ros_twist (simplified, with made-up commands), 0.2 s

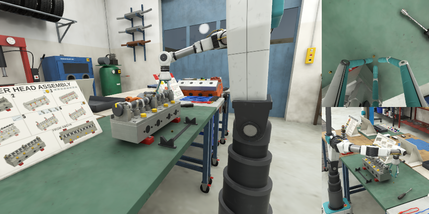R 539 -388 870, 0 4 -100, -87 -50 -2, 20, tips 0 -16 199, 14 8 200, -14 8 199. Base. Camera -12 522 1083, 53 -82 -23, -84 -54 -4

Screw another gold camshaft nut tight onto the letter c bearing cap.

twist: {linear: {x: 0.000, y: 0.033, z: -0.120}, angular: {x: 0.02, y: -0.02, z: 0.18}}
gripper: {position: 0.019}
thumb: {thumb_x: 0.000, thumb_y: 0.000, thumb_z: 0.000}
index: {index_x: 0.000, index_y: 0.000, index_z: 0.000}
middle: {middle_x: 0.000, middle_y: 0.000, middle_z: 0.000}
cmd_vel: {linear: {x: 0.000, y: 0.000}, angular: {z: 0.00}}
